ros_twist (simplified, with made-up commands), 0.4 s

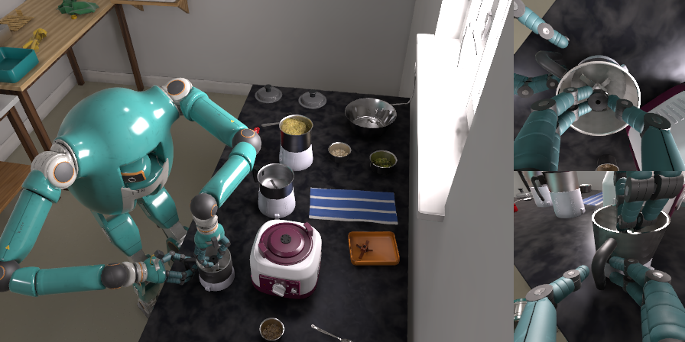R 450 -93 49, 29 86 -41, 95 -32 -1, 27, tips 0 -22 146, 12 21 147, -12 21 147. L 515 -40 91, -1 0 -100, 25 97 0, 18, tips 0 18 144, 12 -17 146, -12 -17 146. Base. Camera 1244 -508 1244, -53 49 -69, 72 69 -6

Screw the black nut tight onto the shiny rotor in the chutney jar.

right_twist: {linear: {x: 0.000, y: 0.000, z: 0.000}, angular: {x: 0.00, y: 0.00, z: 0.00}}
right_gripper: {position: 0.027}
right_thumb: {thumb_x: 0.000, thumb_y: 0.000, thumb_z: 0.000}
right_index: {index_x: 0.000, index_y: 0.000, index_z: 0.000}
right_middle: {middle_x: 0.000, middle_y: 0.000, middle_z: 0.000}
left_twist: {linear: {x: 0.000, y: 0.000, z: -0.009}, angular: {x: 0.00, y: 0.00, z: 0.00}}
left_gripper: {position: 0.003}
left_thumb: {thumb_x: 0.000, thumb_y: 0.000, thumb_z: 0.000}
left_index: {index_x: 0.000, index_y: 0.000, index_z: 0.000}
left_middle: {middle_x: 0.000, middle_y: 0.000, middle_z: 0.000}
cmd_vel: {linear: {x: 0.000, y: 0.000}, angular: {z: 0.000}}
